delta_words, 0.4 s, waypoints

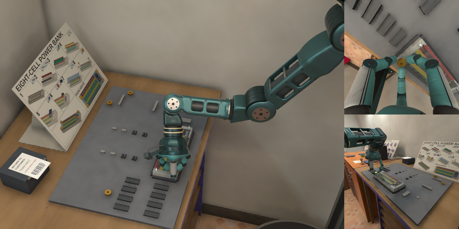R 2 1208 1019, 0 100 0, 0 0 100, 26, tips 0 -21 152, 19 11 153, -18 10 152. Base. Camera 1267, 0 68 73, 100 0 0

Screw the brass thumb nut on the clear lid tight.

R down 1 cw 2 close 10t500503499i497498499m501499500 B500500500
